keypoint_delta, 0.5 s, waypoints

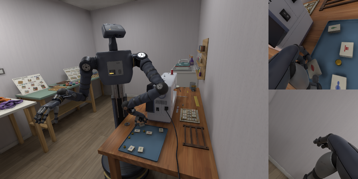R -529 377 674, -5 85 -53, -7 -53 -85, 96, tips 15 -12 123, 21 106 124, 4 106 125, -13 107 122, -28 104 102. L 18 618 947, 6 99 -14, -91 -1 -41, 24, tips 17 -20 107, 16 -74 107, 6 -44 69, -10 -40 61, -21 -40 55. Base. Camera 644, -2 30 95, 100 7 0

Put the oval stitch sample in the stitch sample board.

R500500501500501498500499499t500500500i500500500m500500500r500500500l500500500 L567432420528501508495499506t501492498i501508498m500500497r500499497l500499497 B500500499
